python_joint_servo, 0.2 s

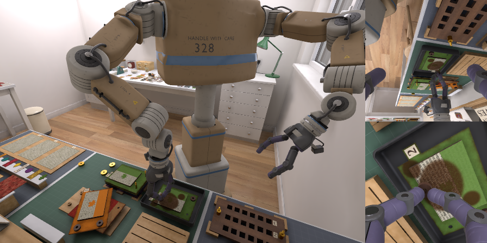R joints 64 37 -106 88 -56 -21 28, 331 -288 50, 1 0 -100, -34 94 0, 3, tips 0 -10 146, 0 9 145. L joints 88 9 -127 67 -27 36 -38, 413 35 196, -21 -53 -82, 93 -37 0, 95, tips 0 56 146, 0 -55 147. Torso joints 670. Base. Camera 735 -343 560, -84 26 -48, 29 96 1
right.servo_j([1.109, 0.651, -1.848, 1.544, -0.980, -0.360, 0.487])
right.gripper.move(0.003)
right.move_thumb(0.000, -0.010, 0.146)
right.move_index(0.000, 0.009, 0.145)
left.servo_j([1.543, 0.160, -2.213, 1.172, -0.467, 0.635, -0.662])
left.gripper.move(0.095)
left.move_thumb(0.000, 0.056, 0.146)
left.move_index(0.000, -0.055, 0.147)
torso.move(0.670)
base.move(0.000, 0.000, 0.000)

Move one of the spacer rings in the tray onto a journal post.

right.servo_j([1.108, 0.780, -1.854, 1.676, -0.972, -0.391, 0.474])
right.gripper.move(0.000)
right.move_thumb(0.000, -0.007, 0.144)
right.move_index(0.000, 0.004, 0.143)
left.move_index(0.000, -0.056, 0.147)
